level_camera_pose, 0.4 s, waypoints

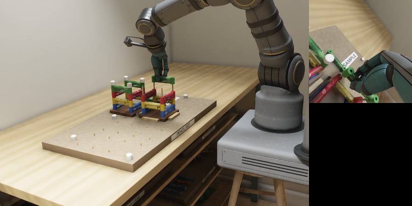R 3 285 1156, -5 100 -5, 43 7 90, 7, tips 13 29 105, 17 49 106, 3 48 105. Base. Camera 1230, -1 31 95, 100 5 0
R501571539495600495543507590007t500500500i500500500m500500500 B500500500

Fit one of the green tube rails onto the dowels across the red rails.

R501577539495600495543507590000t500509497i500495499m501496499
